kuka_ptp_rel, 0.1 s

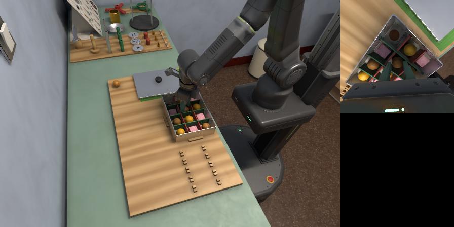R joints -6 34 104 0 42 50, 466 -24 67, 0 0 -100, -70 -72 0, 33. Torso joints 427. Base. Camera 721 536 749, -21 -61 -77, -96 28 3

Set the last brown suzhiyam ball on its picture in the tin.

PTP_REL {A1 0.48, A2 -1.34, A3 -1.13, A4 -0.01, A5 2.50, A6 -0.47}
